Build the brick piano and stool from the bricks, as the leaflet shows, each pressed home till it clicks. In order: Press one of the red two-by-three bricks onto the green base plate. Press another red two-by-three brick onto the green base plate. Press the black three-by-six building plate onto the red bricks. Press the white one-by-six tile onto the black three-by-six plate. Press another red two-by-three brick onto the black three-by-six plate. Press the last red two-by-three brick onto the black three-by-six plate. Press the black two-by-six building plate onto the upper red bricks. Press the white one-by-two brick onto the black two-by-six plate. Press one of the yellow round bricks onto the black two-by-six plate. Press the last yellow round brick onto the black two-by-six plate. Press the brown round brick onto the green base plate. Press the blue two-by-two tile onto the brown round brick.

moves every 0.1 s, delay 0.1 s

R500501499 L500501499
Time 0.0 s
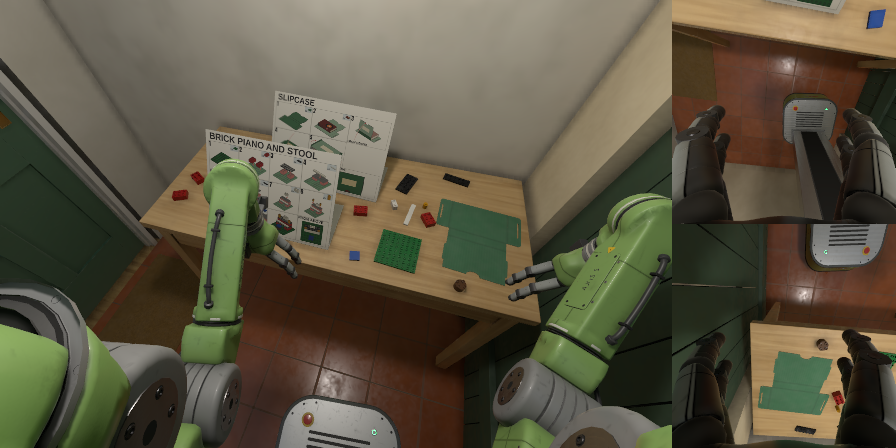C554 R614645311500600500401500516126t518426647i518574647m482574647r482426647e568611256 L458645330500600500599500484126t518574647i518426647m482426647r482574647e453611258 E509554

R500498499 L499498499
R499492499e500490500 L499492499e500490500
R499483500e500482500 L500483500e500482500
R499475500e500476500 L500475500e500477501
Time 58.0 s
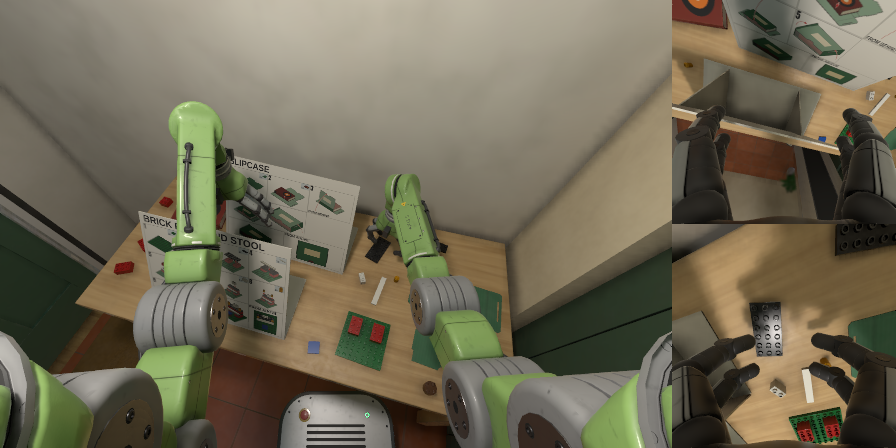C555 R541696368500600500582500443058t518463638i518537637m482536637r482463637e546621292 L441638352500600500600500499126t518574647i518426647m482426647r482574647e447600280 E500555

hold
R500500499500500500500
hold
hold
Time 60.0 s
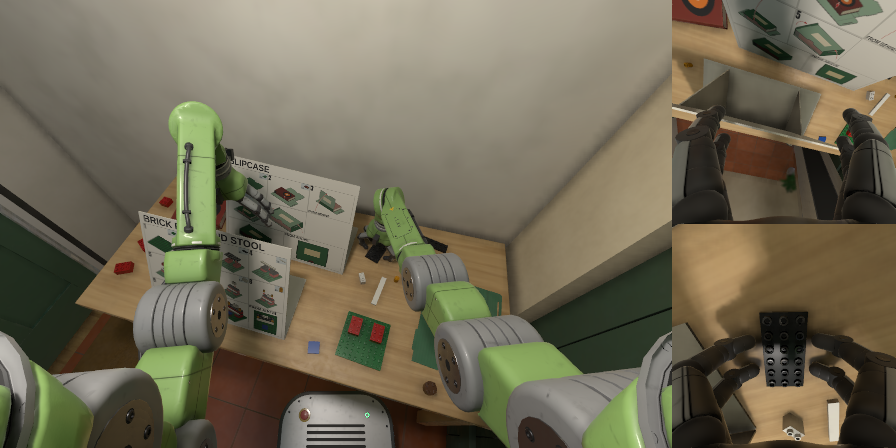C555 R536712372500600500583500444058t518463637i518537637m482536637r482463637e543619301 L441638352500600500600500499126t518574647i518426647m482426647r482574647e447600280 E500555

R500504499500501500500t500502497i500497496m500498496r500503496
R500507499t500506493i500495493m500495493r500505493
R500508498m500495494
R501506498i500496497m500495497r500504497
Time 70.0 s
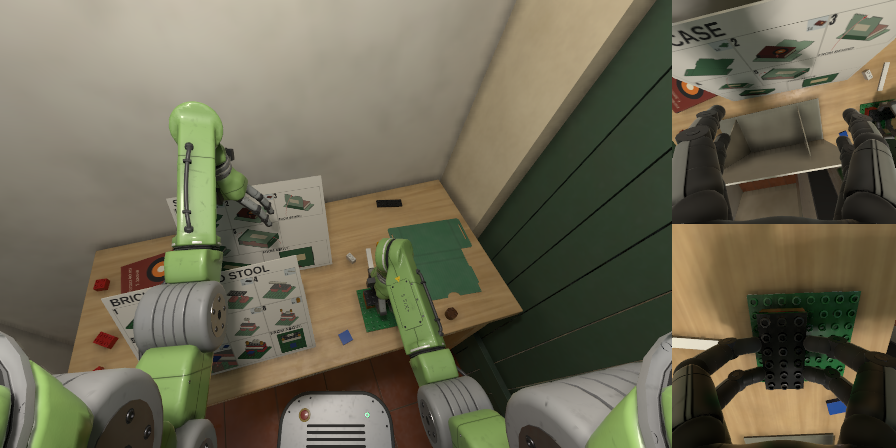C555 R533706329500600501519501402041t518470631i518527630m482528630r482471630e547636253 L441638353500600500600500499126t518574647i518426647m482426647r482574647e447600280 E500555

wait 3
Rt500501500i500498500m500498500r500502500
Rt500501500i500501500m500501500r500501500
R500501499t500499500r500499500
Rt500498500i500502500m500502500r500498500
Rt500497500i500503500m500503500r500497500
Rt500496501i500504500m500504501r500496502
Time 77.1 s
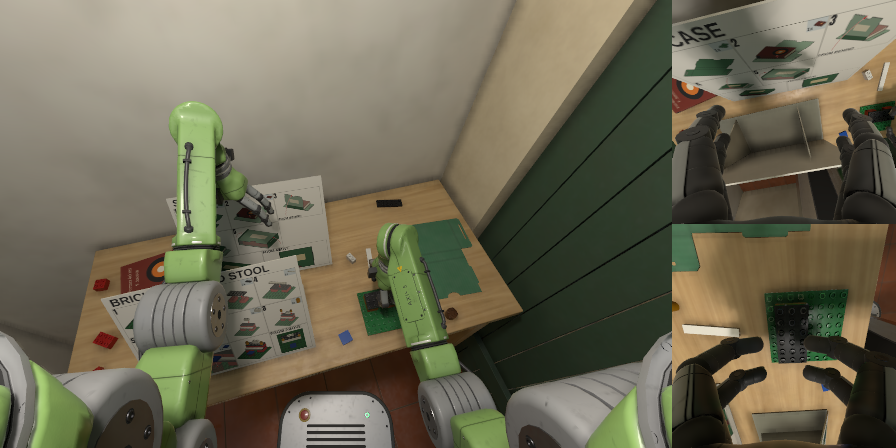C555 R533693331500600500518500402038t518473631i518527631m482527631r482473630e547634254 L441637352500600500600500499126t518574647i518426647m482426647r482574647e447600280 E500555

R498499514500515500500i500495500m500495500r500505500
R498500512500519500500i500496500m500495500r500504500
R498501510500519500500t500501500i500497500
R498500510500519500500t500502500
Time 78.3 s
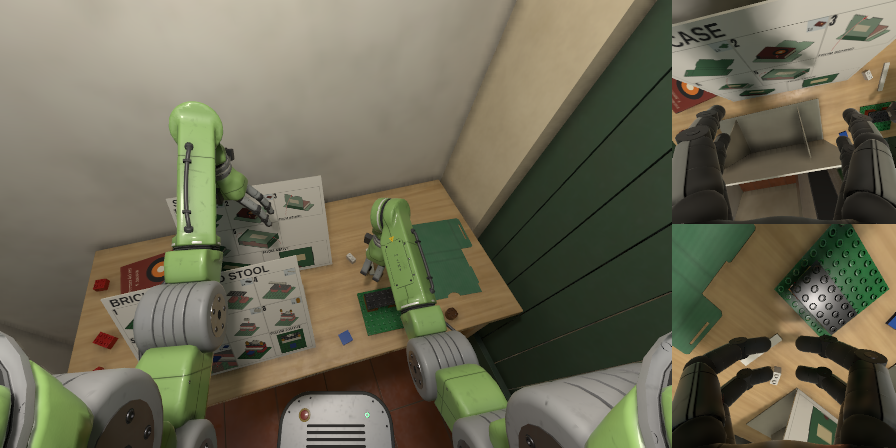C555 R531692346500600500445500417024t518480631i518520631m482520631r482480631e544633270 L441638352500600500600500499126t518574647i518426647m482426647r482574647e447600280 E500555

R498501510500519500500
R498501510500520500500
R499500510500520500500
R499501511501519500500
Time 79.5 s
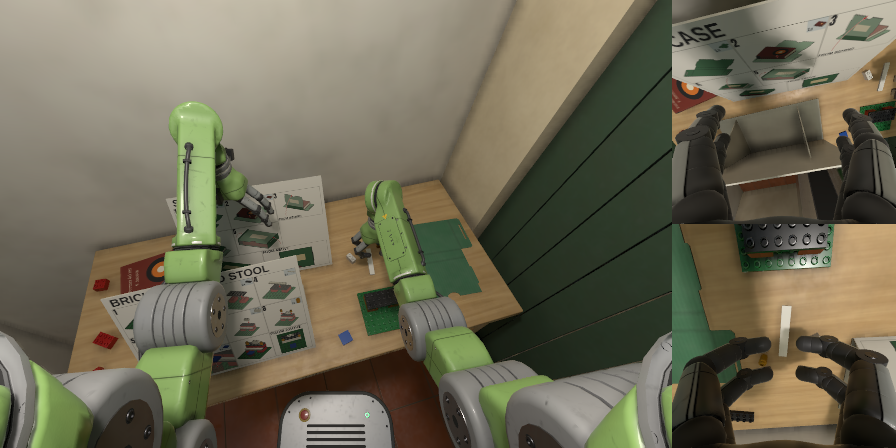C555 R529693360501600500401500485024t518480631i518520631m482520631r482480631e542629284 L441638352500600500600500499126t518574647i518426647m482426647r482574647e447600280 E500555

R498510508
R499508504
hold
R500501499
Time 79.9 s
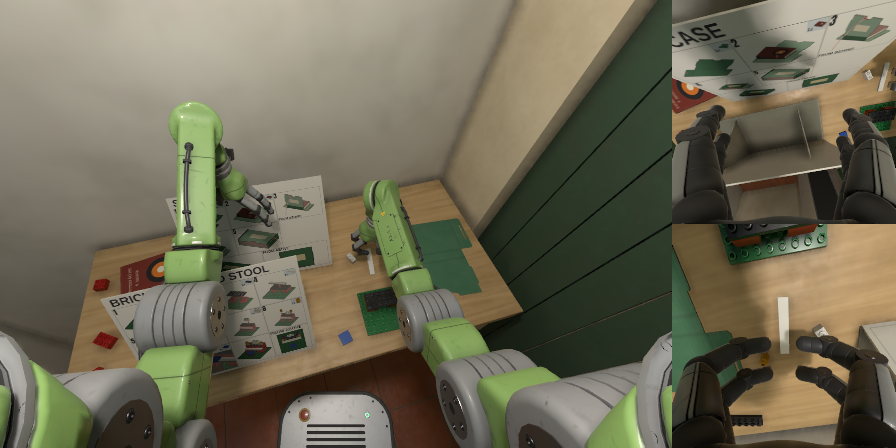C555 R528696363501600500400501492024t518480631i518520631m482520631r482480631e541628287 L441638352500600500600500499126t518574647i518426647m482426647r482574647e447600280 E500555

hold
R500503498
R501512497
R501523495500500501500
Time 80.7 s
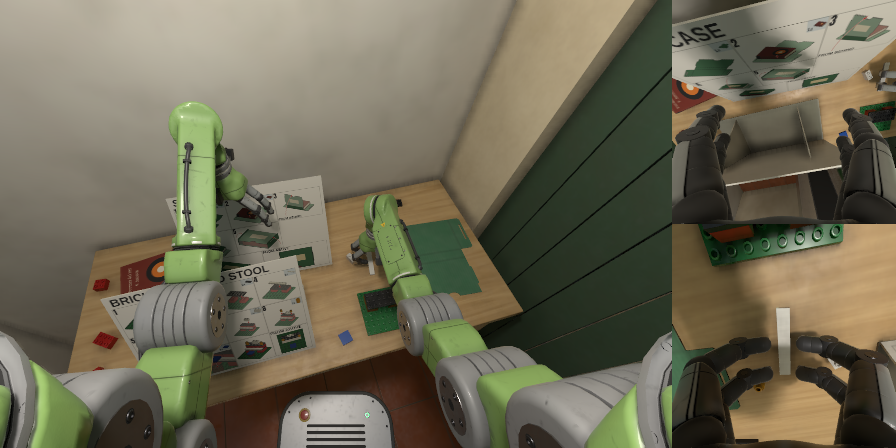C555 R528708360500600500400500492024t518480631i518520631m482520631r482480631e541630286 L441638352500600500600500499126t518574647i518426647m482426647r482574647e447600280 E500555

R500513499
R500510499
R500507500
R501504500
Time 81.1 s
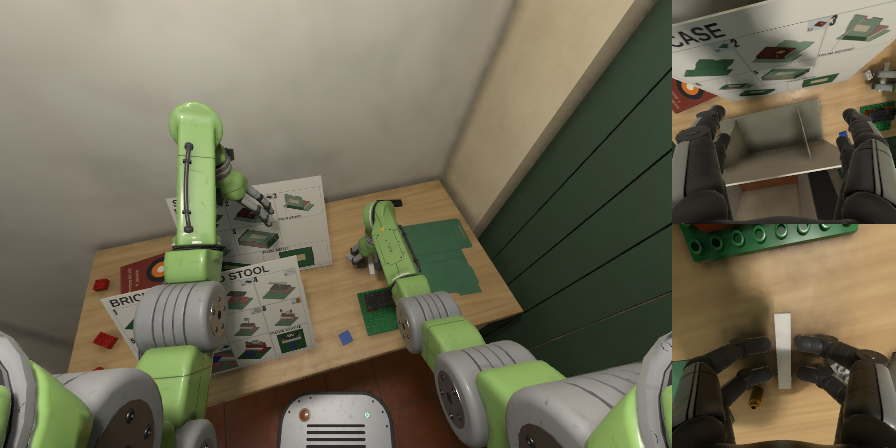C555 R528713360500600500400500492024t518480631i518520631m482520631r482480631e541630287 L441638352500600500600500499126t518574647i518426647m482426647r482574647e447600280 E500555

R501502499
hold
hold
hold
R499502499500499500500t500505500i500495500m500495500r500505500
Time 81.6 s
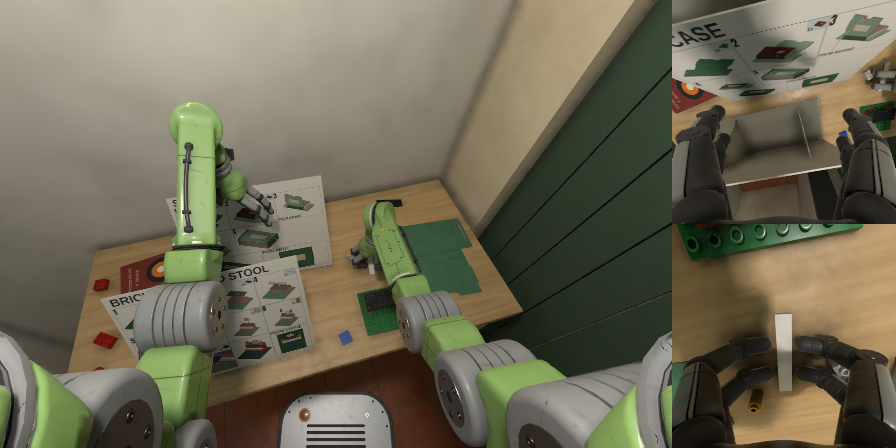C555 R528714361500600500400500492024t518480631i518520631m482520631r482480631e541630287 L441638352500600500600500499126t518574647i518426647m482426647r482574647e447600280 E500555

R499503499
Ri500495500m500495500r500505500
Rt500503500i500495500m500495500r500505500
Ri500495500m500495500r500505500
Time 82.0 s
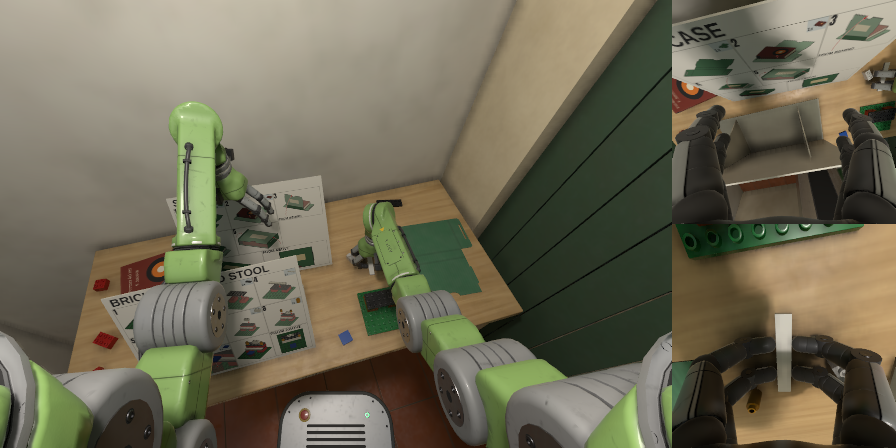C555 R528714361500600500400500491015t518485630i518515631m482515631r482485630e541630288 L441638352500600500600500499126t518574647i518426647m482426647r482574647e447600280 E500555

R500502499t500503500i500499500m500498500r500501500
Rt500499499i500498498m500498498r500503498
R500502499t500501498i500495497m500495497r500505497
R500500499
R500497499
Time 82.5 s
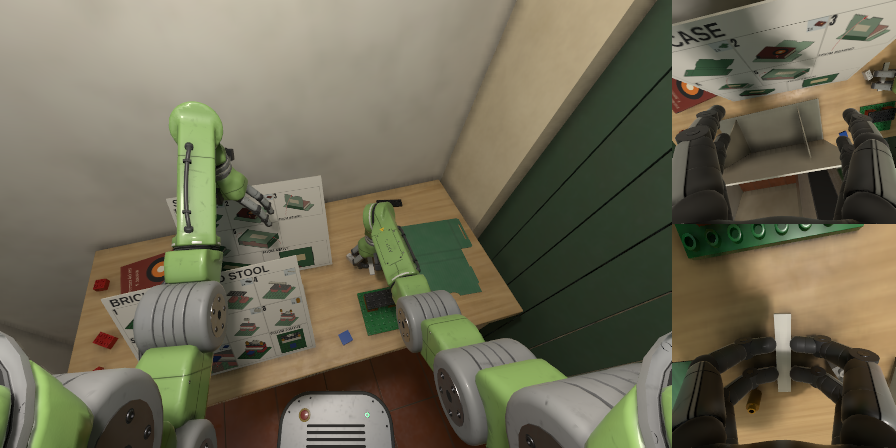C555 R528714361500600500400500491012t518485630i518513630m482513630r482486630e541630288 L441638352500600500600500499126t518574647i518426647m482426647r482574647e447600280 E500555

R500494499i500497499m500496498
R500492499
R500491500
R500491499
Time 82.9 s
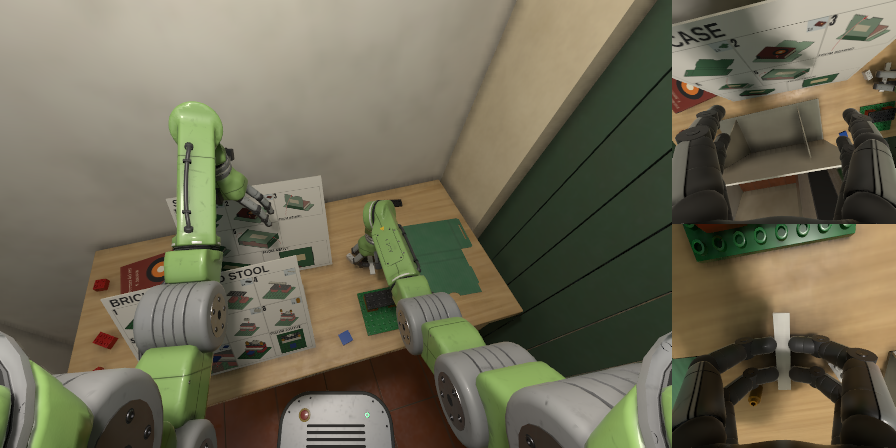C555 R528711361500600500400500491011t518486629i518512630m482513630r482486630e541630287 L441638352500600500600500499126t518574647i518426647m482426647r482574647e447600280 E500555

R500490499
R500489499
R501487500
R501487500
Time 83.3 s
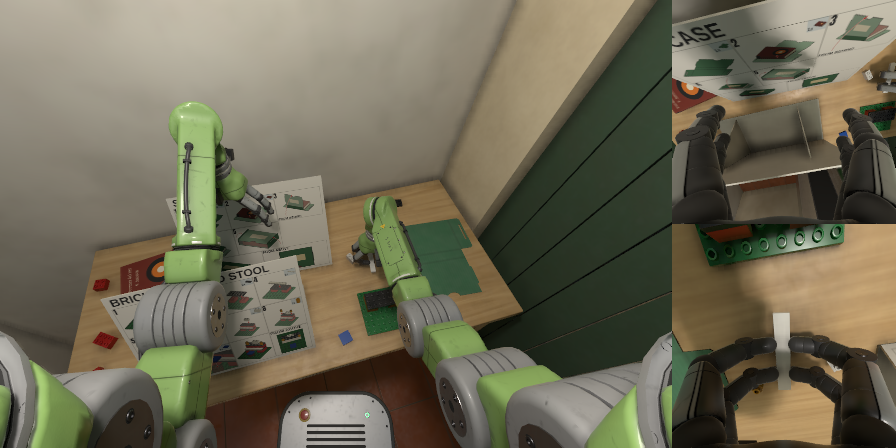C555 R528707360500600500400500491011t518486629i518512630m482513630r482486630e541630286 L441638352500600500600500499126t518574647i518426647m482426647r482574647e447600280 E500555

R500492499
hold
hold
hold
R500490499
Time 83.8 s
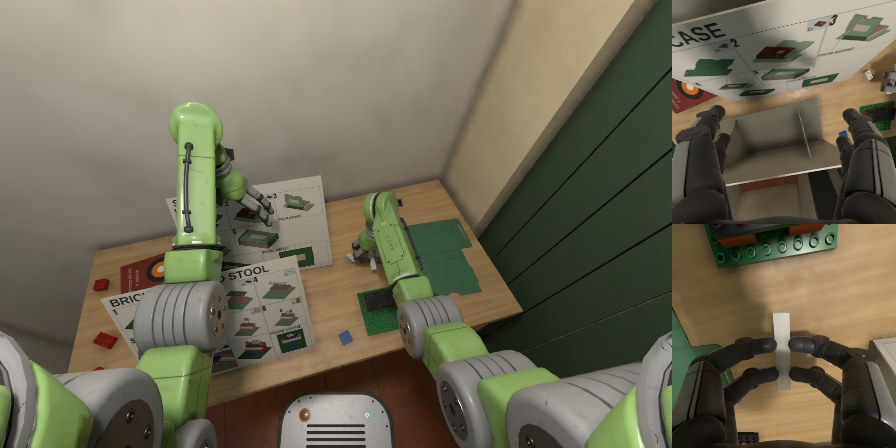C555 R528704360500600500400500491011t518486629i518512630m482513630r482486630e542630285 L441638352500600500600500499126t518574647i518426647m482426647r482574647e447600280 E500555

R501480498500499500500
R501479495500492500500
R502485491500485500500
R502489488500481499500
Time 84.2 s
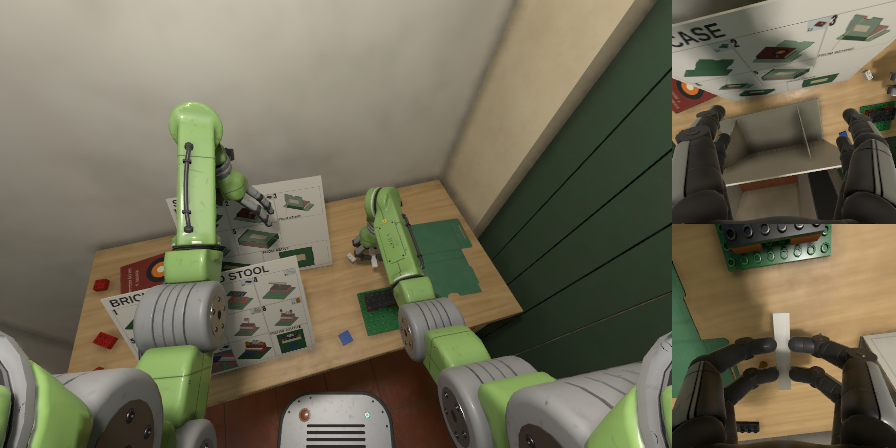C555 R528698360500600500401500487011t518486629i518512630m482513630r482486630e542630284 L441638352500600500600500499126t518574647i518426647m482426647r482574647e447600280 E500555

R502491486499481499500
R503494484499481500500
R503496483500480500500r500505497
R503497483500480500500
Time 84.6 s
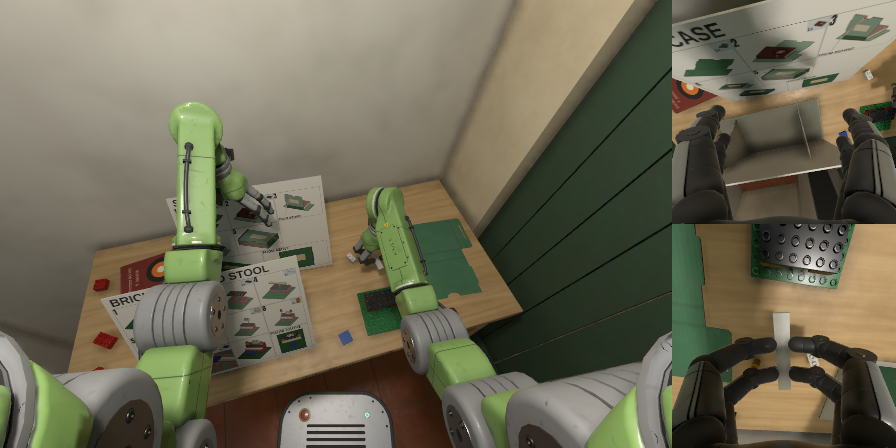C555 R529693355500600500408500461011t518486629i518512630m482513630r482486630e543631279 L441638352500600500600500499126t518574647i518426647m482426647r482574647e447600280 E500555

R503498483500481500500
R503499483499481500500
R503500482499481500500
R503499483500481500500
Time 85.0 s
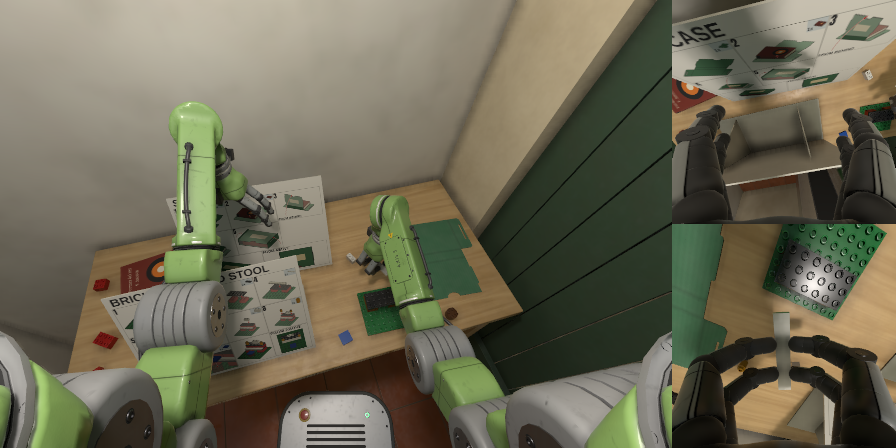C555 R530692348500600500422500437010t518486629i518512630m482513630r482486630e544633272 L441638352500600500600500499126t518574647i518426647m482426647r482574647e447600280 E500555

R503500482500480500500
R503501482500480500500
R503502482500481500500
R503501483500481500500
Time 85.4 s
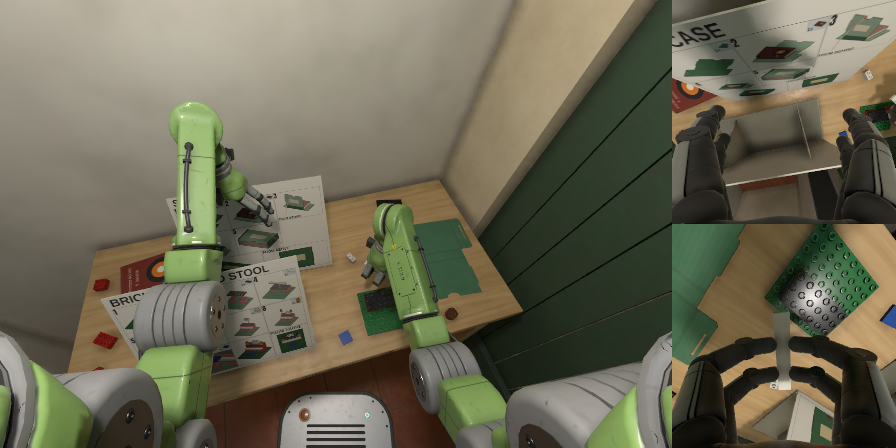C555 R531692341500600500443500418010t518486629i518512630m482513630r482486630e545634265 L441638352500600500600500499126t518574647i518426647m482426647r482574647e447600280 E500555

R503501482500481499500
R503502482500481499500
R503503482500480500500
R503503483499480500500
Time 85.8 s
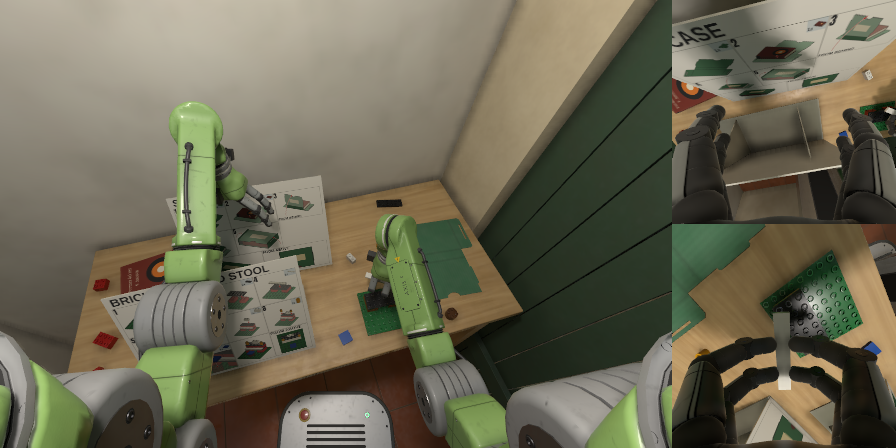C555 R533692334500600500468501405010t518486629i518512630m482513630r482486630e546635258 L441638352500600500600500499126t518574647i518426647m482426647r482574647e447600280 E500555

R503504483499481500500
R503505483500481500500
R503506483500481500500
R503509485500481500500
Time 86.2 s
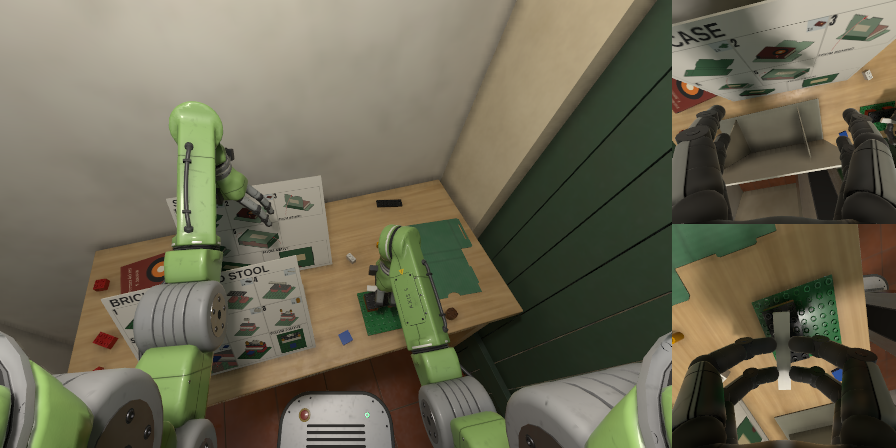C555 R534693327500600500495500400010t518486629i518512630m482513630r482486630e548635251 L441638352500600500600500499126t518574647i518426647m482426647r482574647e447600280 E500555

R502512488500482500500
R501516492500488500500
R500516497
R500511499
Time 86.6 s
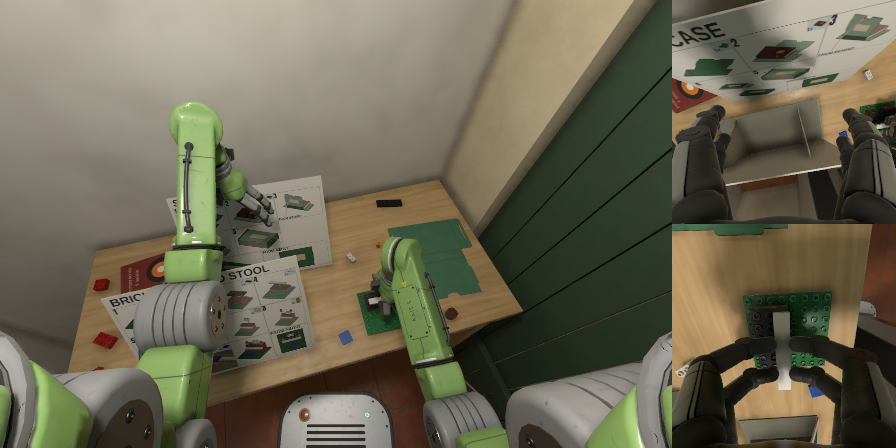C555 R535698322500600500519500402010t518486629i518512630m482513630r482486630e548636247 L441638352500600500600500499126t518574647i518426647m482426647r482574647e447600280 E500555

hold
hold
hold
R500504499t500500501
R499508499501500500500
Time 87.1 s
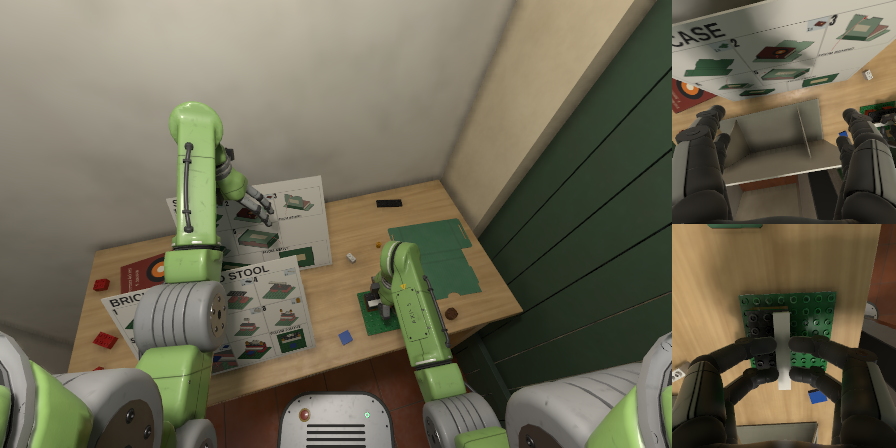C555 R535700322500600500520500402010t518486629i518512630m482513630r482486630e548636247 L441638352500600500600500499126t518574647i518426647m482426647r482574647e447600280 E500555

R499509499
R499507499
R500506499
R500504499
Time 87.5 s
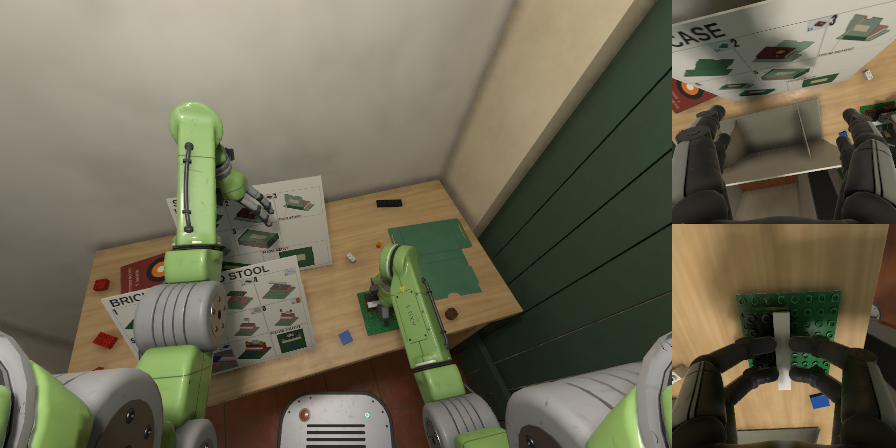C555 R534703322500600501520500402010t518486630i518512630m482513630r482486630e548637246 L441638352500600500600500499126t518574647i518426647m482426647r482574647e447600280 E500555

hold
R500501500
hold
hold
R500502499
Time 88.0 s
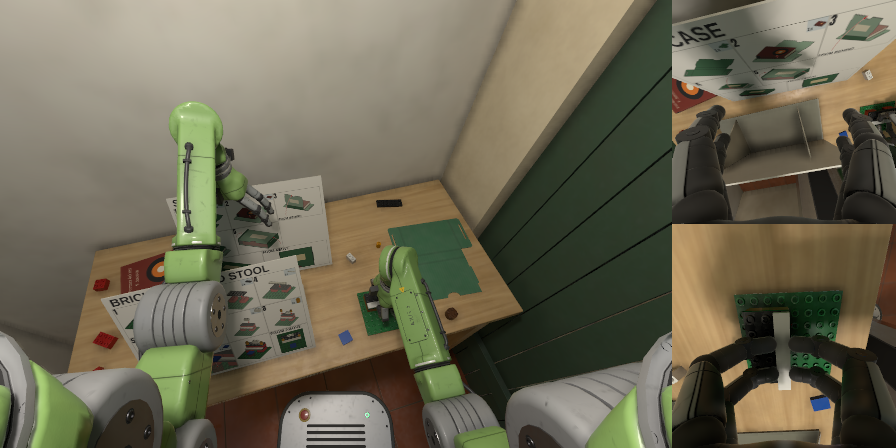C555 R534704322500600501520501402011t518486630i518512630m482513630r482486630e548637246 L441638352500600500600500499126t518574647i518426647m482426647r482574647e447600280 E500555

Rt500501500
R500502499499501501500t500501499r500506497
R500503499
R500505499500500500500
R500505499
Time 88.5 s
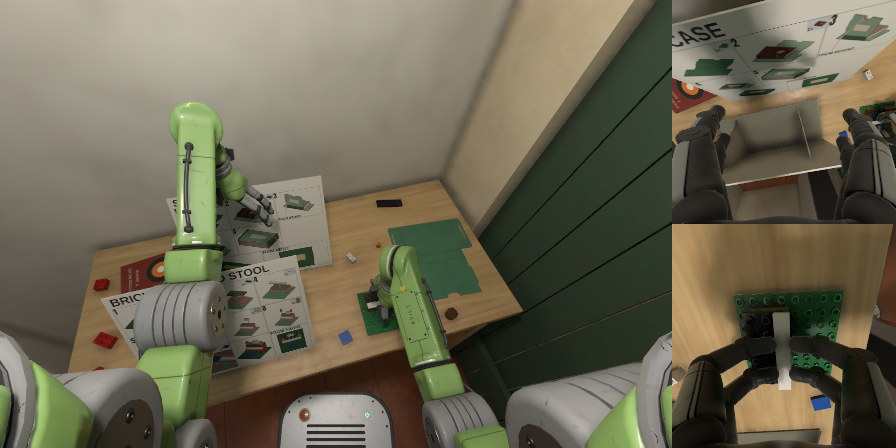C555 R534704322499600500519500402011t518486629i518512630m482513630r482486630e548637247 L441638352500600500600500499126t518574647i518426647m482426647r482574647e447600280 E500555

Rr500505497
R500504499t500500501
R500503499
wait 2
Ri500499500m500498499r500503499
Rt500500499i500499500m500499500r500501500
Rt500499500i500501500m500501500r500499500
Rt500498500i500502500m500502500r500498500
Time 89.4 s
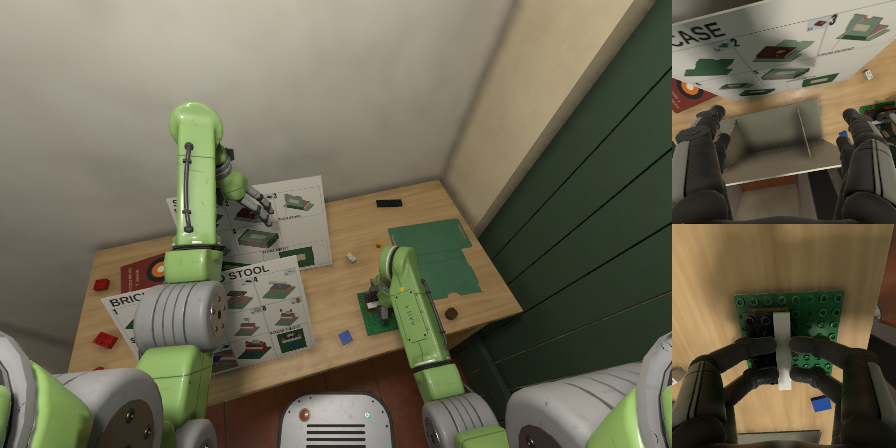C555 R534705322500600500519500402011t518486629i518513629m482513630r482486630e548637247 L441638352500600500600500499126t518574647i518426647m482426647r482574647e447600280 E500555

Rt500497500i500503500m500503500r500497500
Rt500496500i500504500m500504500r500496500
Rt500495501i500506501m500506501r500494501
hold
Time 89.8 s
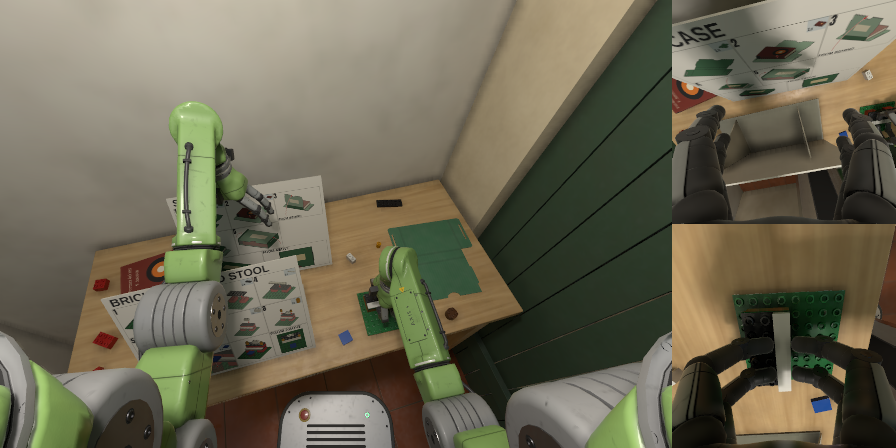C555 R534705322500600500519500402018t518482629i518516629m482516630r482483629e548637247 L441638352500600500600500499126t518574647i518426647m482426647r482574647e447600280 E500555

Ri500504501
Rr500497501
Rt500499501m500501500
Rt500499501
Rr500498501
Rt500499501
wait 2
Rt500499501
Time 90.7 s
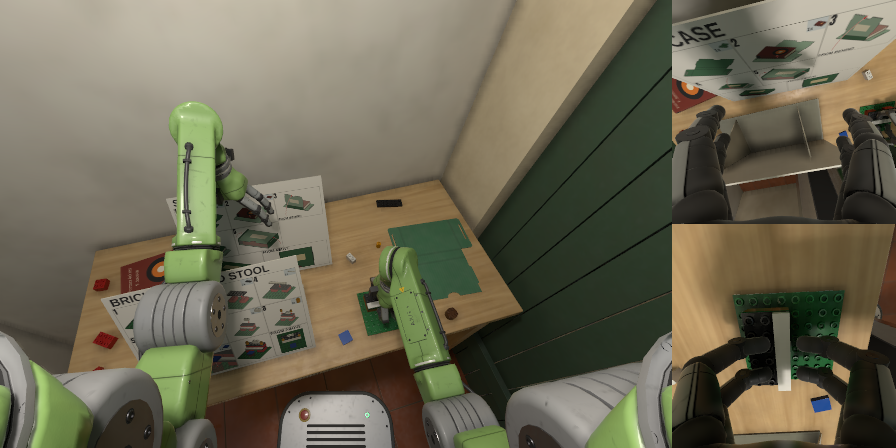C555 R534705322500600500519500402025t518479630i518520630m482521630r482479630e548637247 L441638352500600500600500499126t518574647i518426647m482426647r482574647e447600280 E500555

Rr500499501
R500498499
R500493499
R500491500
R500492500r500501499
R500495499t500501499
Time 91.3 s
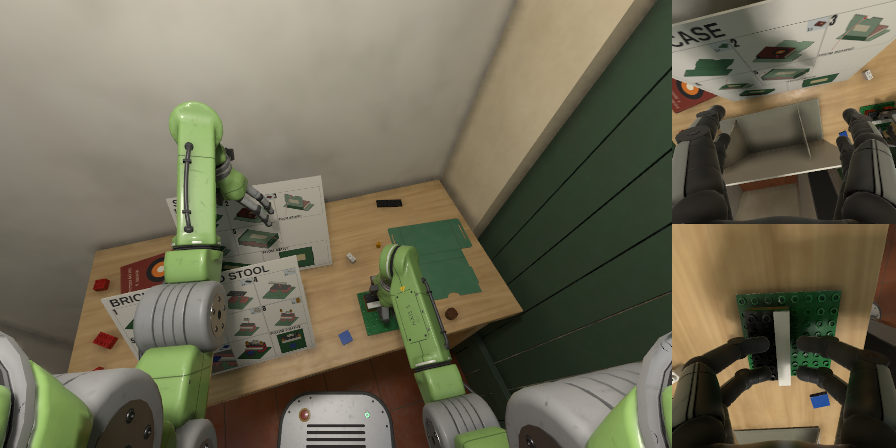C555 R534702322500600500519500402026t518478631i518520630m482521630r482478631e548637246 L441638352500600500600500499126t518574647i518426647m482426647r482574647e447600280 E500555

hold
hold
hold
R501502499t500505500i500495500m500495500r500505500
R501503499
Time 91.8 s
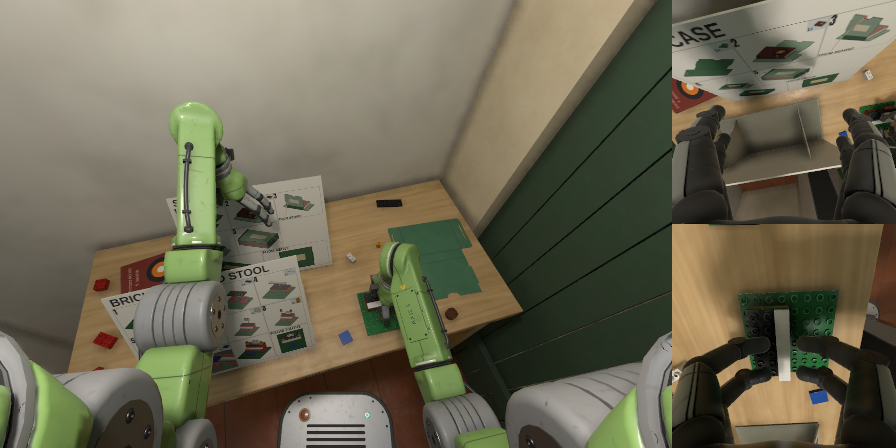C555 R534701322500600500519500402025t518479630i518520630m482521630r482479630e548637246 L441638352500600500600500499126t518574647i518426647m482426647r482574647e447600280 E500555

Rm500495500
R500502500t500503500i500495500m500495500r500505500
R500503500i500495500m500495500r500505500
R500503500t500503500m500495500
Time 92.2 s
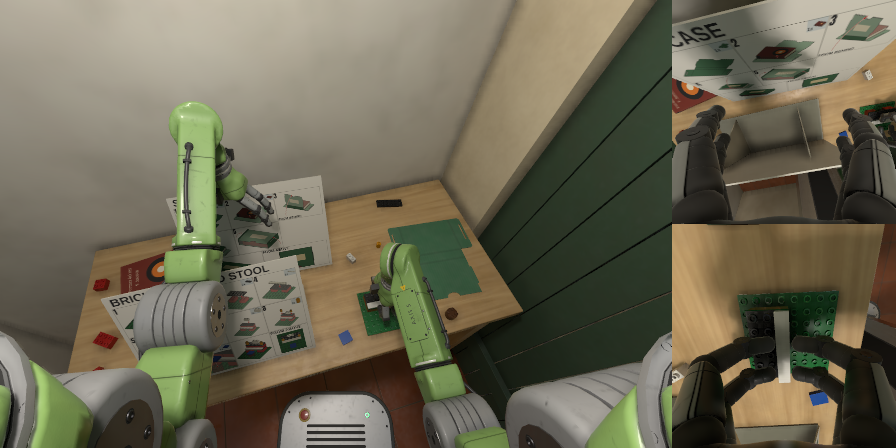C555 R534702322500600500519500402015t518484630i518515630m482516630r482484630e548637247 L441638352500600500600500499126t518574647i518426647m482426647r482574647e447600280 E500555

R500505499t500503500i500496500m500496500r500505500
R500507499t500504500m500497500
R500508499t500504500
R500509500500500500500t500502499i500495498m500495498r500504498
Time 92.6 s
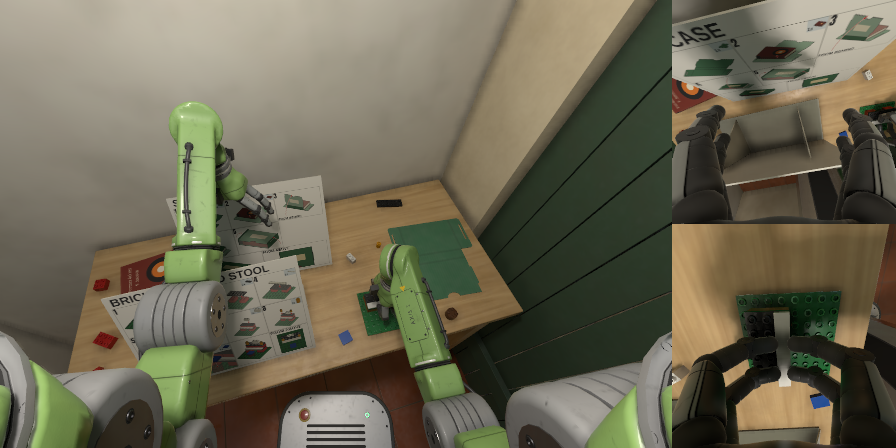C555 R534703322500600500519500402007t518488631i518511630m482510631r482489630e548637247 L441638352500600500600500499126t518574647i518426647m482426647r482574647e447600280 E500555

R500511499t500505497i500490495m500489495r500509495
R500513498t500506496i500487493m500487493r500512493
R501514497t500505498i500491496m500491496r500510496
R501514496t500503499i500495498m500495498r500507497
